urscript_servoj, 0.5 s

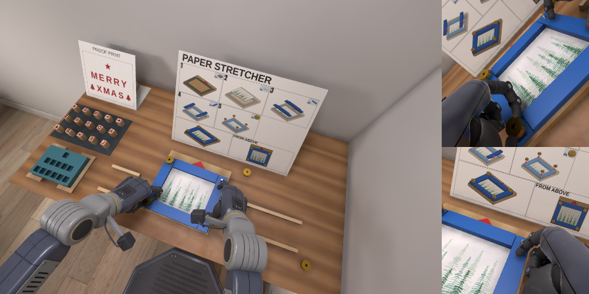R joints -9 -12 -4 100 14 -47 17, 406 -59 846, 1 43 -90, 100 -3 -1, 49, tips 17 3 123, 15 90 124, 6 43 74, -10 40 66, -22 39 59. L joints 2 -25 -10 111 1 -49 -9, 338 129 833, 0 0 -100, -97 25 0, 7, tips 8 -31 107, 27 -61 108, 7 -45 70, -10 -41 62, -22 -40 56. Torso joints 686. Base. Camera 261 -104 1470, 45 12 -88, 33 -94 4
servoj([-0.1507, -0.2146, -0.0704, 1.7505, 0.2458, -0.8124, 0.2901]) # right
rq_move(126) # right
set_thumb([0.017, 0.003, 0.123]) # right
set_index([0.015, 0.090, 0.124]) # right
set_middle([0.006, 0.043, 0.074]) # right
set_ring([-0.010, 0.040, 0.066]) # right
set_little([-0.022, 0.039, 0.059]) # right
servoj([0.0301, -0.4426, -0.1703, 1.9301, 0.0249, -0.8544, -0.1599]) # left
rq_move(237) # left
set_thumb([0.008, -0.031, 0.107]) # left
set_index([0.027, -0.061, 0.108]) # left
set_middle([0.007, -0.045, 0.070]) # left
set_ring([-0.010, -0.041, 0.062]) # left
set_little([-0.022, -0.040, 0.056]) # left
set_torso([0.686])
set_base([0.000, 0.000, 0.0000])

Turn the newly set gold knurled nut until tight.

servoj([-0.1519, -0.2137, -0.0721, 1.7317, 0.2439, -0.8090, 0.2885]) # right
rq_move(132) # right
set_thumb([0.014, 0.005, 0.123]) # right
set_index([0.015, 0.089, 0.124]) # right
set_middle([0.006, 0.043, 0.075]) # right
set_little([-0.022, 0.039, 0.060]) # right
servoj([0.0299, -0.4404, -0.1690, 1.9291, 0.0267, -0.8563, -0.1618]) # left
rq_move(220) # left
set_thumb([0.011, -0.027, 0.107]) # left
set_index([0.024, -0.068, 0.108]) # left
set_middle([0.007, -0.045, 0.069]) # left
set_little([-0.021, -0.041, 0.055]) # left
set_base([0.000, 0.000, 0.0002])
